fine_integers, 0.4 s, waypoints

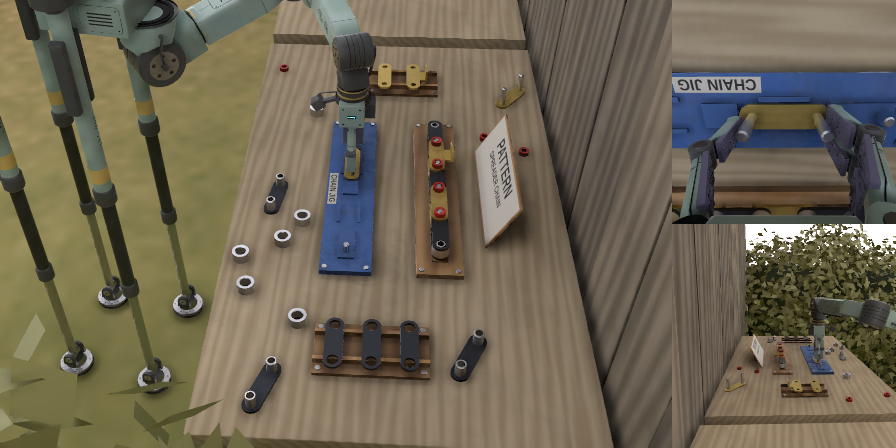R 691 -97 51, 0 1 -100, -14 99 0, 86. Base. Camera 947 -1452 1125, -15 72 -68, 98 21 -1
69088,-9688,5063,-2234,31318,78,8555,0,0,0

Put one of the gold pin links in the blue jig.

69092,-9682,4755,-2230,31318,16,7396,21,8,0
